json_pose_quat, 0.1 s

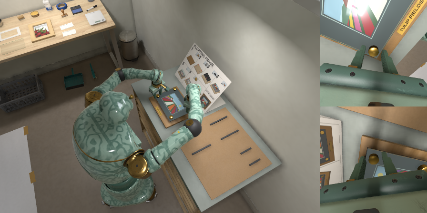R 601 -57 60, -1 1 -100, -96 -28 1, 40. L 500 169 62, 1 0 -100, -100 -5 -1, 40. Base. Camera 24 -524 1201, 32 44 -84, 79 -61 -2
{"right": {"position": [0.601, -0.057, 0.060], "rotation": [0.001, -0.800, 0.599, 0.008], "gripper": 0.040}, "left": {"position": [0.500, 0.169, 0.062], "rotation": [0.000, -0.724, 0.690, -0.004], "gripper": 0.040}, "base": [0.000, 0.000, 0.000]}

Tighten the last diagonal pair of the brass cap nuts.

{"right": {"position": [0.601, -0.056, 0.061], "rotation": [0.001, -0.800, 0.600, 0.007]}, "left": {"position": [0.499, 0.170, 0.063], "rotation": [0.000, -0.723, 0.691, -0.003]}}
